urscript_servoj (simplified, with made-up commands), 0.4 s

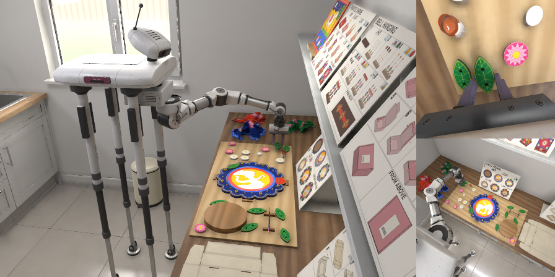R joints -59 96 108 62 -104 -78 85, 809 318 45, 0 0 -100, -100 -7 0, 39. Torso joints 649. Base. Camera 785 -1657 1005, -18 88 -43, 98 19 -2
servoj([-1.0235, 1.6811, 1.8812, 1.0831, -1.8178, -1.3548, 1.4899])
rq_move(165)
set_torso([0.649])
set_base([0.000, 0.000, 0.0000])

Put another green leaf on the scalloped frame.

servoj([-1.0429, 1.7689, 1.8542, 1.3092, -1.8421, -1.3569, 1.1085])
rq_move(178)
set_torso([0.648])
